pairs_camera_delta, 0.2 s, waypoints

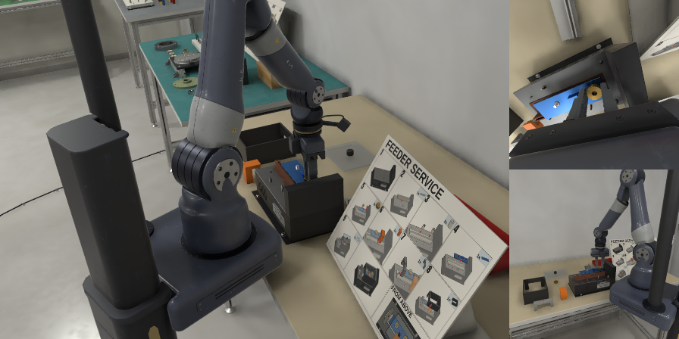R 138 18 1308, 10 87 48, 19 46 -87, 27. Base. Camera 1629, -10 -87 -48

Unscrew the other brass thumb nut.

position x=-1 y=+1 z=-1 rotation rx=-2.8 ry=-25.3 rz=-13.9 grip=-27 | base forward=+0 left=+0 turn_left=+0.0
